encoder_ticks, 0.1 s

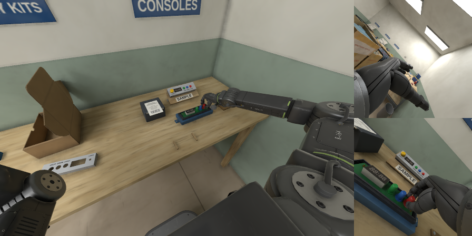R joints 75 81 -90 101 -126 26 -141, 560 -418 857, 29 4 -96, 96 5 29, 10, tips 13 28 104, 20 49 105, 5 51 105, -9 35 49, -18 35 44. L joints 58 8 20 131 -60 -70 73, 363 504 1298, 70 70 14, 72 -68 -17, 81, tips 13 10 103, 18 -89 104, 3 -89 105, -11 -90 102, -24 -88 86. Torso joints 636. Base. Head -25 45. Camera 127 -35 1308, 64 -30 -71, -42 -91 0
2897,2975,1022,3193,619,2339,444,10,13,28,104,20,49,105,5,51,105,-9,35,49,-18,35,44,2709,2142,2271,3540,1360,1246,2882,81,13,10,103,18,-89,104,3,-89,105,-11,-90,102,-24,-88,86,636,0,0,2048,1764,2561

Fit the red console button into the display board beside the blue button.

2888,2971,1023,3189,609,2333,452,0,14,33,102,20,46,104,5,49,104,-8,35,49,-18,34,45,2709,2142,2271,3540,1360,1246,2882,81,13,10,103,18,-89,104,3,-89,105,-11,-90,102,-24,-88,86,636,0,0,2048,1766,2560
